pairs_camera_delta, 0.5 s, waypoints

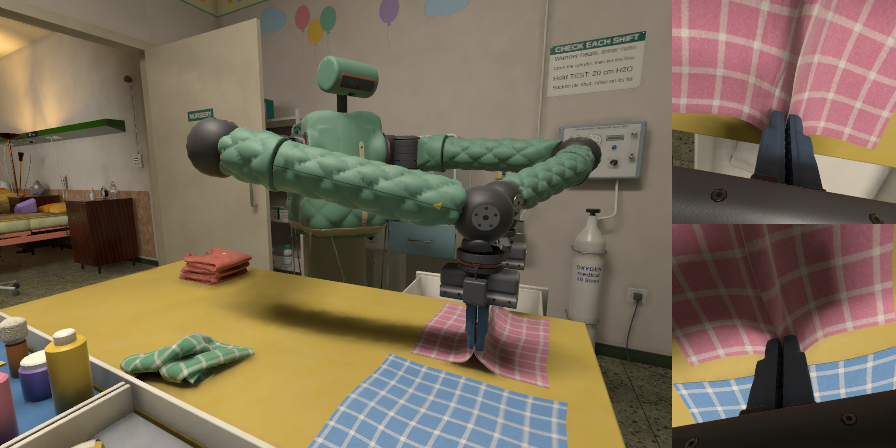R 229 190 555, 2 99 15, 86 6 -51, 2. L 343 159 741, 2 99 16, -86 -6 51, 2. Base. Camera 1143, -2 -99 -16

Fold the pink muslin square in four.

R: position x=-2 y=-56 z=-9 rotation rx=+0.5 ry=+0.0 rz=+0.0 grip=+3 | L: position x=-3 y=-56 z=-8 rotation rx=+0.1 ry=-0.4 rz=+0.0 grip=+3 | base forward=+0 left=+0 turn_left=+0.0
